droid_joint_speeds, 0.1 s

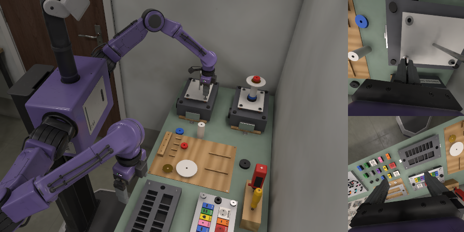R joints 159 79 48 123 64 134 -170, 369 -330 373, 0 0 -100, 29 96 0, 94. L joints 134 30 -5 82 -8 -55 -8, 535 458 153, 1 1 -100, 21 98 1, 8. Torso joints 781. Base. Camera 565 -805 1092, -12 74 -66, 99 17 1

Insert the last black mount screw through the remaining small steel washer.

[-0.01, -0.01, 0.00, 0.00, 0.01, -0.01, 0.00, 0.00, -0.07, 0.00, 0.03, -0.05, 0.00, 0.02, -0.01, 1.00, 0.000, 0.000, 0.000, 0.00]
